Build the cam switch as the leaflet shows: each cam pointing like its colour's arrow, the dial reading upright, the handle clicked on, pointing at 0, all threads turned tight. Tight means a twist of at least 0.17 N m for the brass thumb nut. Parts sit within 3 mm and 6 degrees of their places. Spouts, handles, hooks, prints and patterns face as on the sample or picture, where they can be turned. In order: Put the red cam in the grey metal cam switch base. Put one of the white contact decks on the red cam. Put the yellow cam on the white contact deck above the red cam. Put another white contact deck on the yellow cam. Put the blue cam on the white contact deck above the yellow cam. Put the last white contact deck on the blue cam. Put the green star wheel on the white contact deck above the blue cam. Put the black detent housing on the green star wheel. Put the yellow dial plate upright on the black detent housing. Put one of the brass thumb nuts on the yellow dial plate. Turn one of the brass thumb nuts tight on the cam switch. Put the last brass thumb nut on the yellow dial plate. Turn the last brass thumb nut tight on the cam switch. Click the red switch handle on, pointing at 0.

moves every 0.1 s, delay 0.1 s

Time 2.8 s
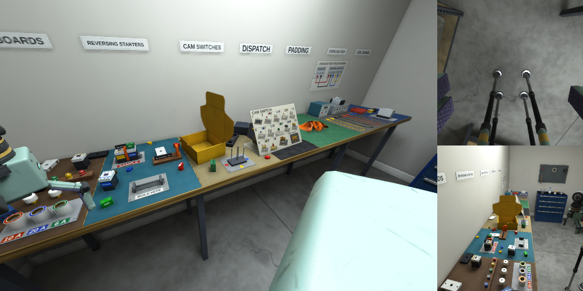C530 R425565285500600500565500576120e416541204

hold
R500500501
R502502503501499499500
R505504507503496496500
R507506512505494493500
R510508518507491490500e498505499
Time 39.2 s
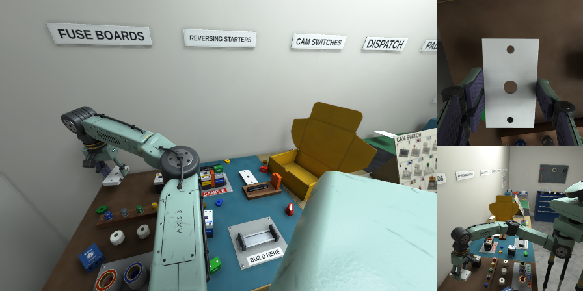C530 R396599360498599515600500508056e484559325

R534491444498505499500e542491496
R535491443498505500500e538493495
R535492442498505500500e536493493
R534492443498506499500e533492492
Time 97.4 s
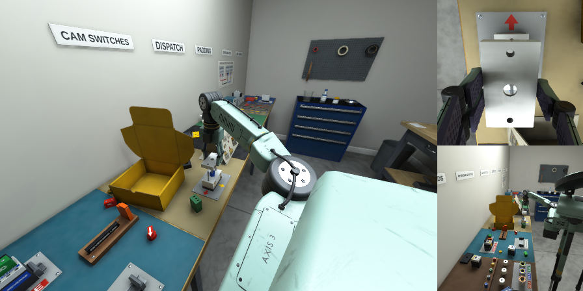C530 R492594383500600499408500540056e537558309

R499500500
hold
hold
R499503501
R499507501
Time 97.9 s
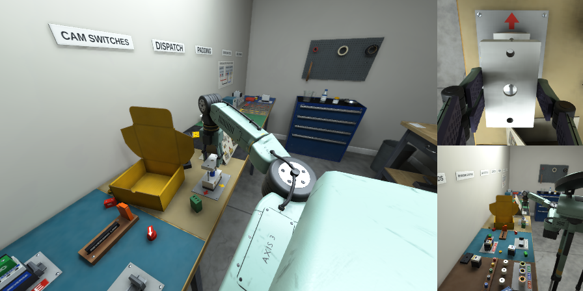C530 R492595383500600500408500539056e537558309

R499509500
R500509500
R500509500
R500509500
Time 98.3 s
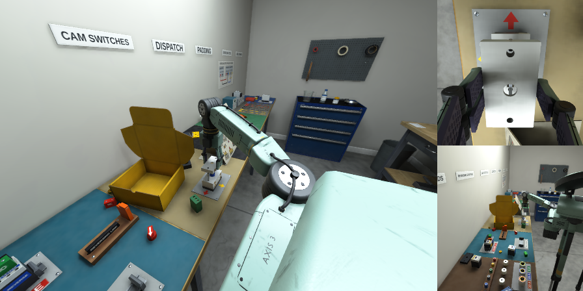C530 R492599384500600500408500539056e538560309

R500508500
R500508500e502501499
hold
hold
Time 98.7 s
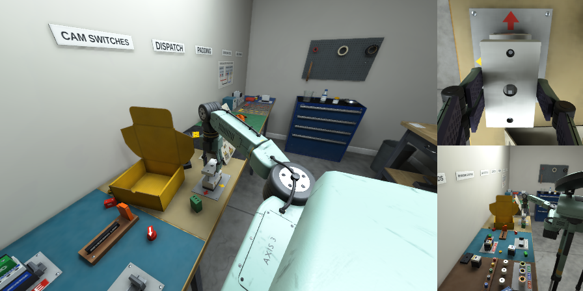C530 R492603384500600500408500539056e539562309

hold
hold
R500507500
R500514500
R500520500
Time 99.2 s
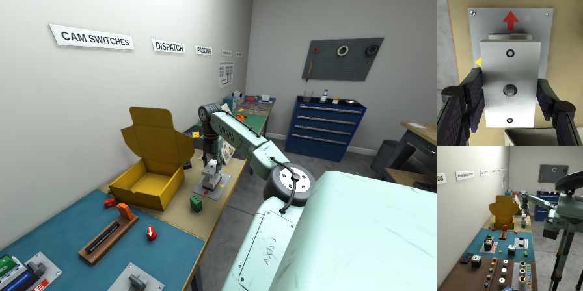C530 R492605384500600500408500539056e539563309

R500519500
R500514500
R501508500
R500503500
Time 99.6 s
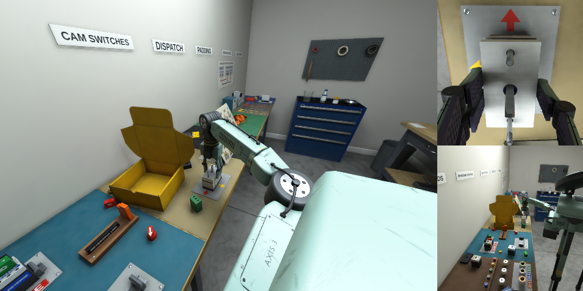C530 R492612384500600500408500539056e540567309

R500501499
hold
hold
R500500500500500500510
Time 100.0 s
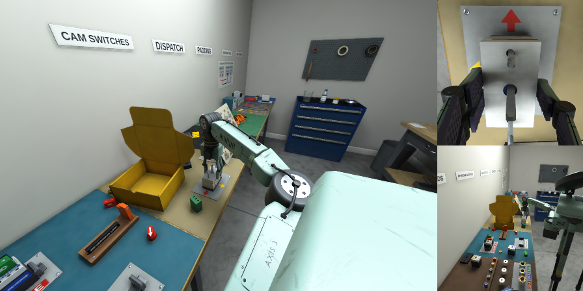C530 R492612383500600500408500539056e541568309

R500500500500500500508
hold
hold
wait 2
R500491500e498493500
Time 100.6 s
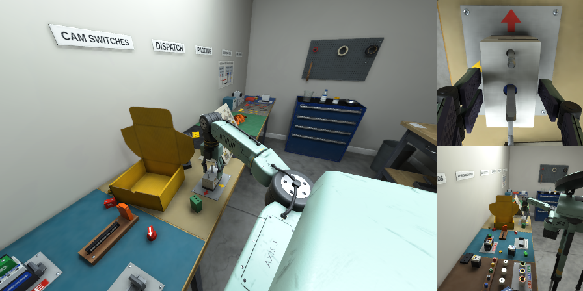C530 R492612383500600500408500539064e541568309

R500480500e496487500
R500466500e493481500
R498459499500501500489e492479500
R492460491500504500500e494479498
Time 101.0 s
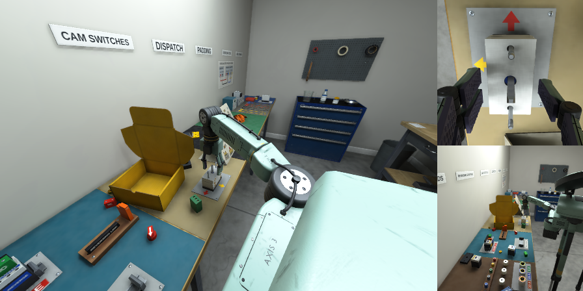C530 R492601383500600500408500539064e538560309

R483467480500507500500e498482495
R471483466500512500500e504488492
R463497456500516500500e508492491
R458504451500518500500e507493492
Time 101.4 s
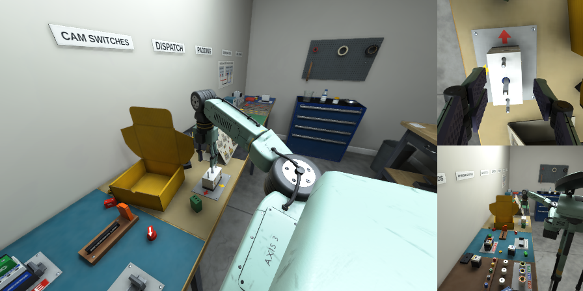C530 R485590375500600500413500549053e538555307

R458506451499518500500e503492494
R457507449499519501500e499491496
R458505450499518501500e495489498
R457505449499519501500e491487501
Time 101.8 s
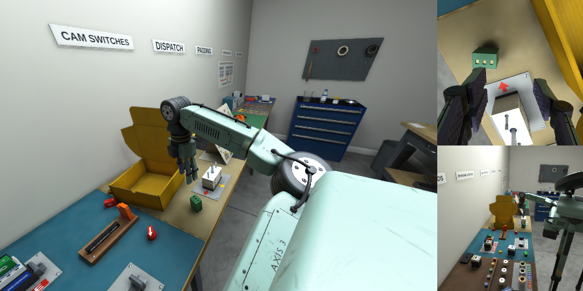C530 R467592354501600501429500570053e540551304

R457506450499518501500e487498509
R456506449499519501500e483499513
R457506450499518501500e478501516
R457505450499518501500e473499517
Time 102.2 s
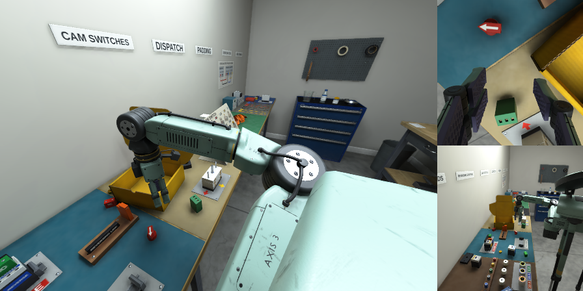C530 R449595332500600501451500587053e535548306

R457505449499518501500e467501519
R462505455499517500500e466501518
R468504462499514501500e467504516
R475503472500510501500e473508514
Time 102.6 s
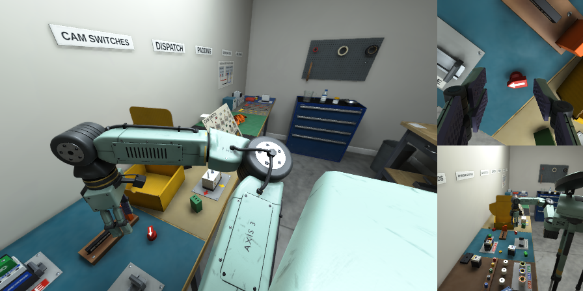C530 R432597311501600500475500597053e521548314

R484502483500507501500e482505509
R492501491
hold
hold
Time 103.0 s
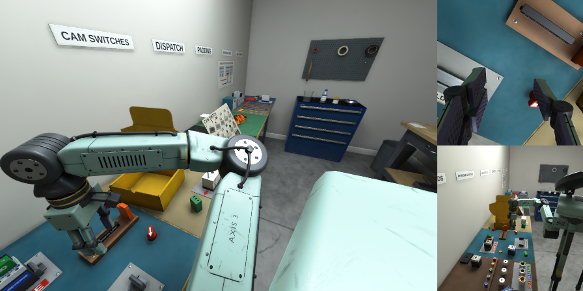C530 R425598302500600501487499599053e513549317

hold
B500501501
B500501511
B500500527
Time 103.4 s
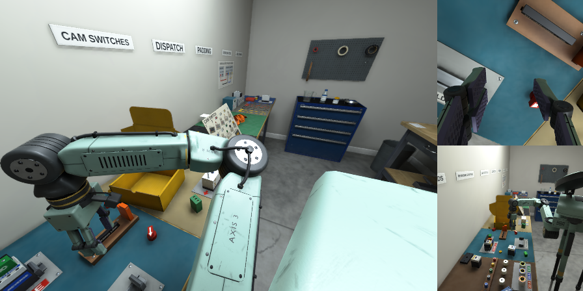C530 R425598302500600500486500599053e513549317

B500500542
B500500546
B500500541
B500500525
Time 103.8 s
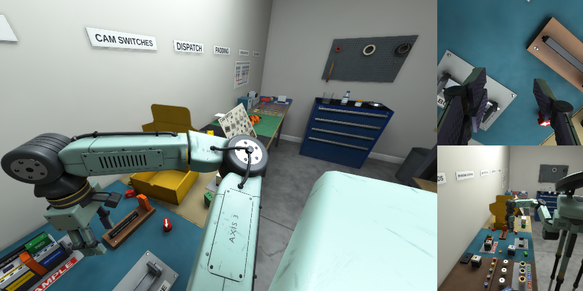C530 R425598302500600500486500599053e513549317

B500500513
B500500518
B500500534
B500500546
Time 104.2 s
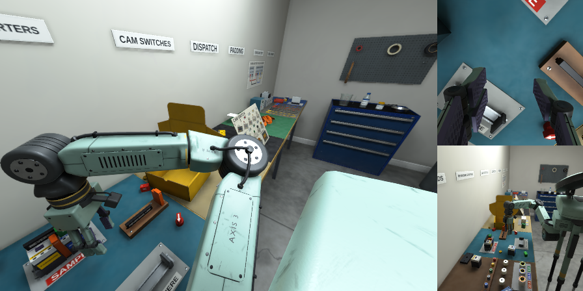C530 R425598302500600500486500599053e513549317

B500500546
B500501536
B500501518
hold
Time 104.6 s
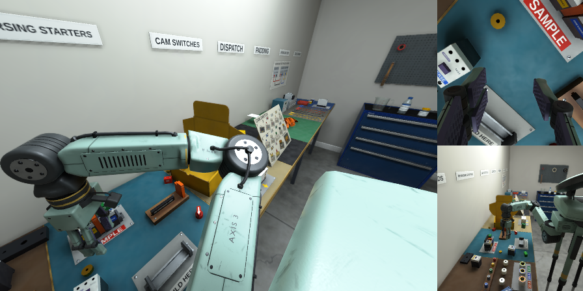C530 R425598302500600500486500599053e513549317

hold
hold
hold
hold
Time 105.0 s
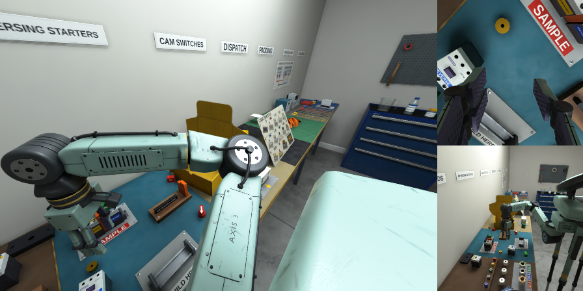C530 R425598302500600500486500599053e513549317

R493499495500502500500
R485499490500505500500
R473501482500508500500e467502509
R464503476500511500500e456502510
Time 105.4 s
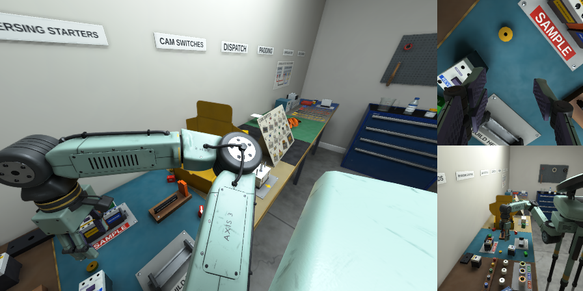C530 R420597299500600500492500600053e509548318

R456504471500514500500e445503509
R450504466500516500500e438501505
R448504464500516501500e434506501
R448504464500516501500e435505495
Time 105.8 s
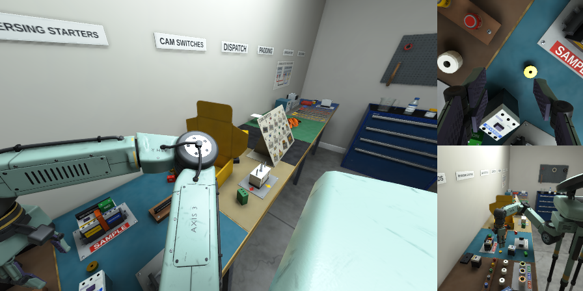C530 R401599285501600500512500599053e486549321

R447505464500516501500e438499488
R448504465500516501500e439503484
R449504466500516501500e441509482
R448505465500517501500
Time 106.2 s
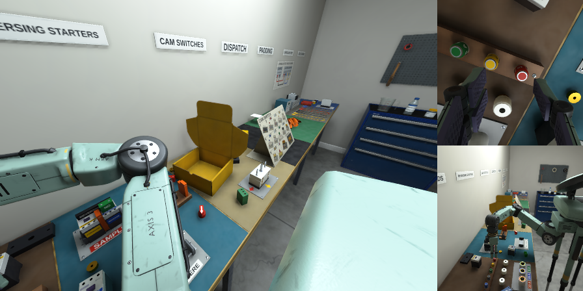C530 R376601268501600500539499592053e452551314

R448505465500517501500
R448504465500516502500e450500466
R447504464500516502500e452500462
R448505466500516501500e456503459
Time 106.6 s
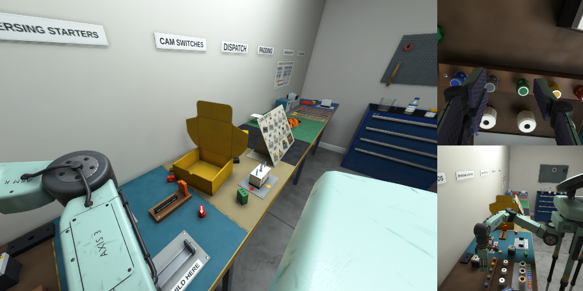C530 R356603254501600501558499582053e434552303

R448507466500516501500e457507456
R450513467500515501500e461511455
R463524475500512502500e472516468
R476533486500508502500e483518483
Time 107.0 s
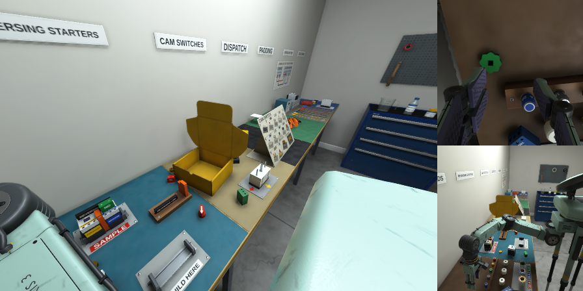C530 R335608239501600500575499566053e416555283

R488530495e492515495
R496522499e497510501
R500512500
hold
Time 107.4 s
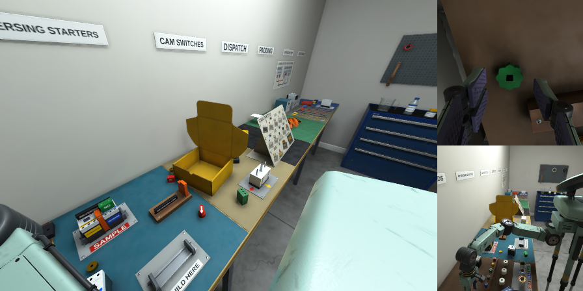C530 R331619236500600500578500563053e410561278

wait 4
R500500501
hold
hold
hold
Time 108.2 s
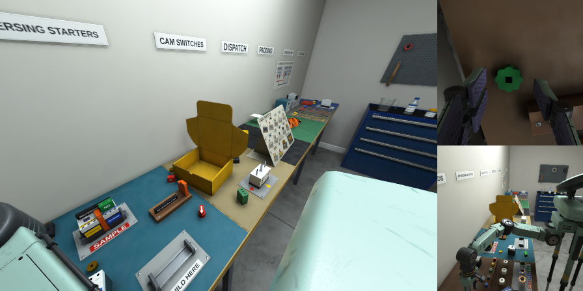C530 R331619237500600500578500563053e411561279

R500507500
R500513499500501499500
R500516499
R500513499500500500500
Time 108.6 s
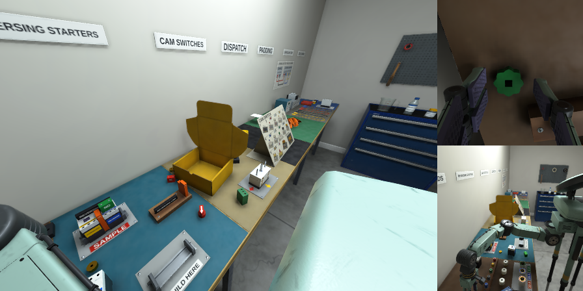C530 R331623236500600500578500562053e410563279

R500508500
hold
hold
R500500500500500500478
hold
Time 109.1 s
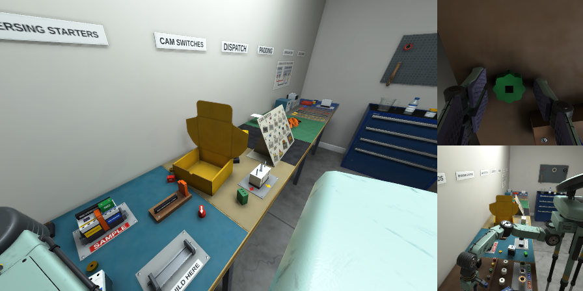C530 R331625236500600500578500562053e410565280

hold
hold
hold
hold
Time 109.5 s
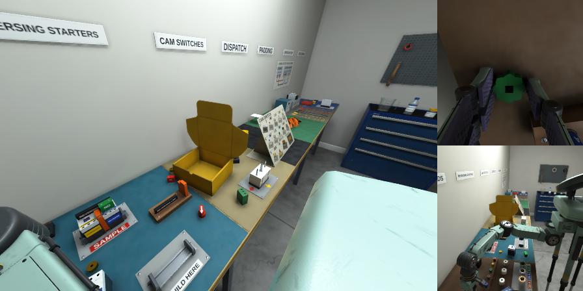C530 R331625236500600500578500562035e410565280

hold
hold
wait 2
R500490500
R501479500
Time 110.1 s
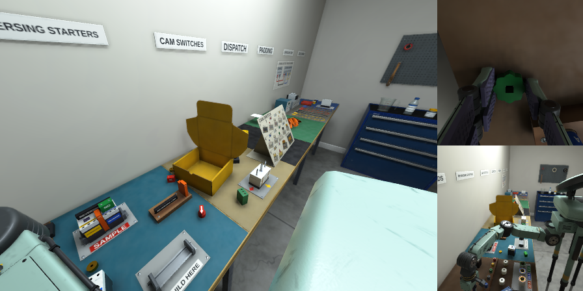C530 R331625236500600500578500562034e410565280

R502464501e504481497
R505454504500502500500e507475498
R518453513500506500500e517473513
R534461524500510500500e529474530
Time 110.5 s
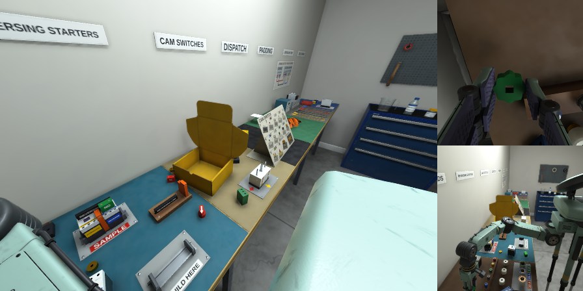C530 R333609238500600500580500560034e412558279

R546476532499512499500e539480541
R552488536499514499500e543495548
R553494537500515499500e545502546
R554494538500516499500e549497540
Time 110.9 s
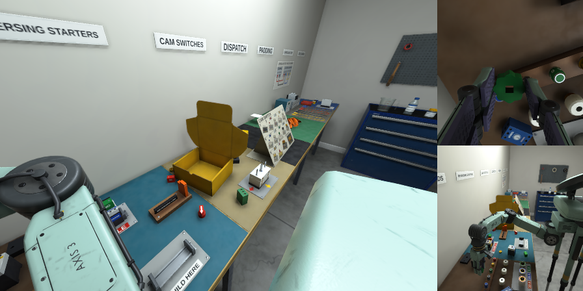C530 R352599252499600500590501544034e427550296

R555493538500516498500e553493534
R556494538500516498500e557493530
R554494538499515499500e559494525
R555494538499516499500e563494521
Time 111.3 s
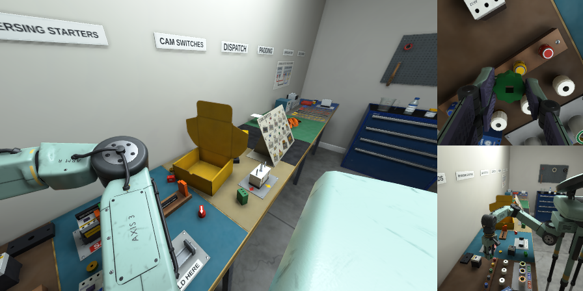C530 R376596268499600500597501523034e450548311

R555493537500516499500
R554494537500515499500
R554494537500515499500
R554494537500515499500e563502502
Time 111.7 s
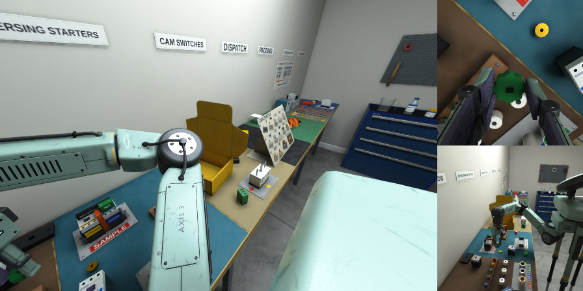C530 R399593285499600500600501500034e478546320

R554495538500514499500e563504497
R554496537499513499500e561507494
R555496537499512499500e560508489
R556496538500512499500e560504482
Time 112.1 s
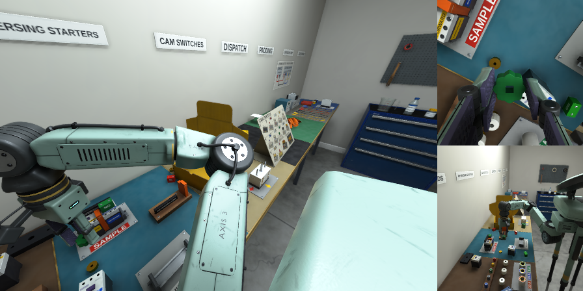C530 R422591301499600500598501480034e505549319

R556497538500511499500e556505479
R556497538500510499500e551510479
R556498537500509499500e546512478
R556498537501509499500e543507474
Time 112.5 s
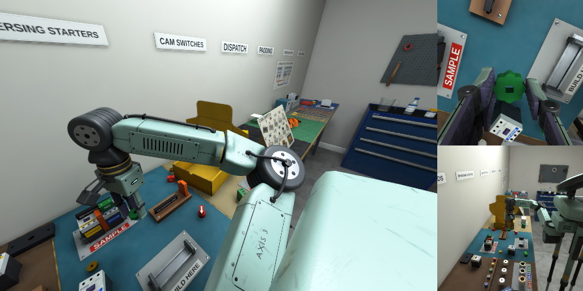C530 R445589317500600499594500465034e530552311

R555499537501508499500e538500470
R557499537500507499500e535494467
R557500537500506500500e529499471
R555500536501505500500e523503477
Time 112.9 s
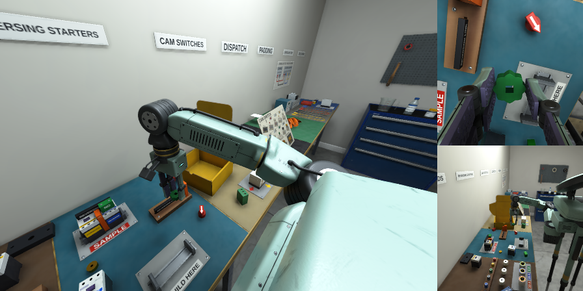C530 R469589333500600499589500454034e547553299

R555501536500505499500e518495476
R555501536500505499500e513494480
R554501536501505500500e510502488
R555501536501505500500e508507494
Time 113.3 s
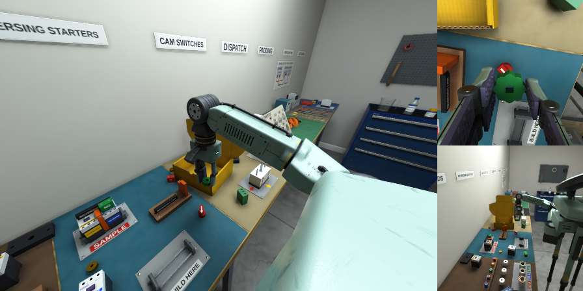C530 R493589349500600499585500448034e555552290

R555501536501504499500e504506498
R555501536501504499500e501505501
R555501536501505499500e498504505
R555501537501505499500e495503509
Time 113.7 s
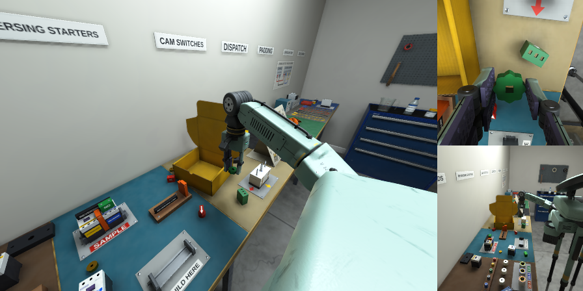C530 R517589364499600499581500442034e557555288

R555502537501505499500e491502514
R553502536501504499500e487501518
R549504533501504499500e484502520
R541507528501504499500e483503520
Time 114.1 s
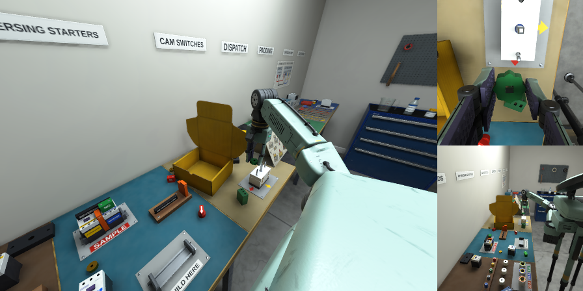C530 R540590380499600499577500436034e553556294

R526513519
R512516510
R503511504
hold
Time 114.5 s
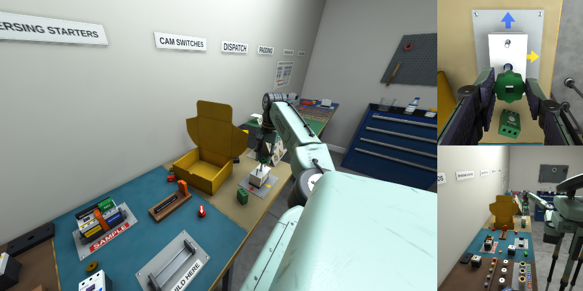C530 R550595386500600500575500434034e549558300

R499501500
hold
hold
R499503501
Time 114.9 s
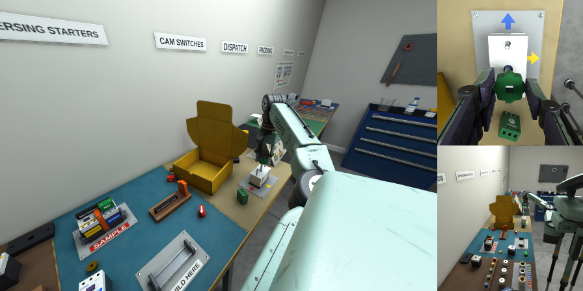C530 R550595386500600500575500434034e549559299

R498507501
R498509501
R500510501
R500512500
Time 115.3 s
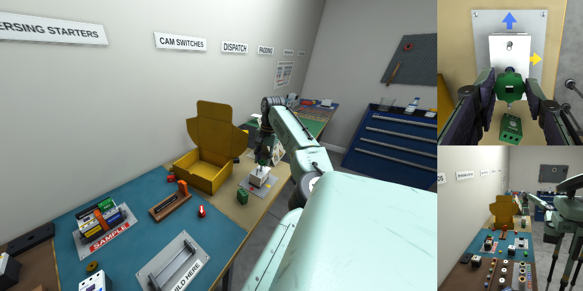C530 R549598387500600500575500434034e550560300

R500515500
R500517500
R500519500
R500515500
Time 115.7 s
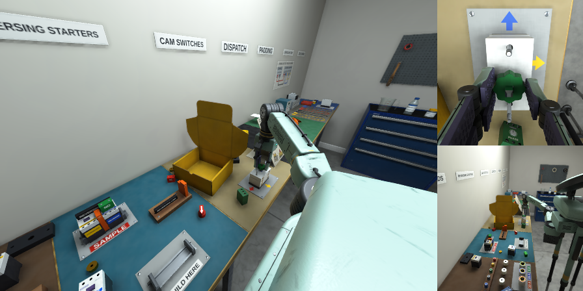C530 R549605387500600500575500434034e551564299

R500509500
R500504500
Re501497499
hold
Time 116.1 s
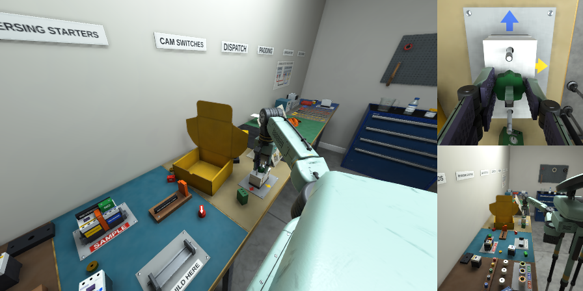C530 R549608387500600500575500434034e552566299

hold
R500500500
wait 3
R500500500500500500510
hold
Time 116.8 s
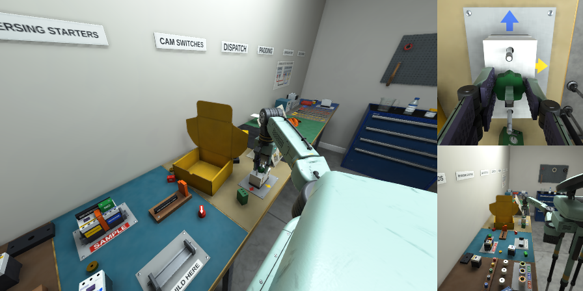C530 R549608387500600500575500434034e552566298

hold
hold
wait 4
R500497500
R500495499
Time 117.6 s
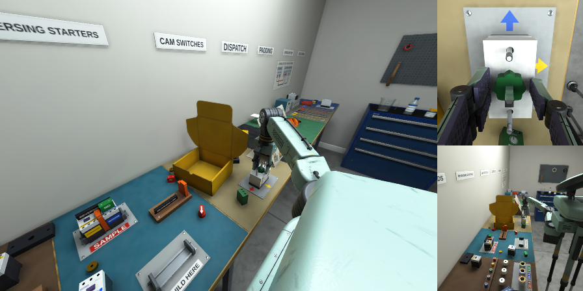C530 R549608387500600500575500434044e552566298

hold
hold
hold
R500493500
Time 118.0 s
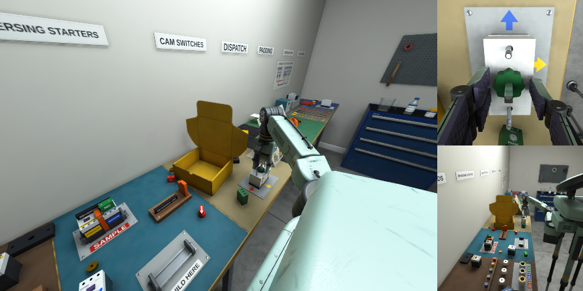C530 R549607387500600500575500434044e552565298

R500483500500500500540
R498468499500499500540
R493459496500497500540
R477466486500489500540e502482491
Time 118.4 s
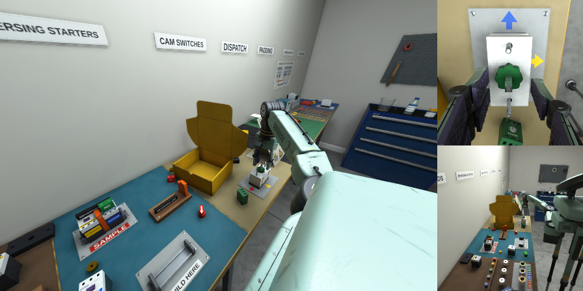C530 R549599386500600500576500435050e551562299

R460475476501481501540e512487481
R450485471501477501540e514494480
R443490471501476501535e510497486
R439494476501480501500e503499496
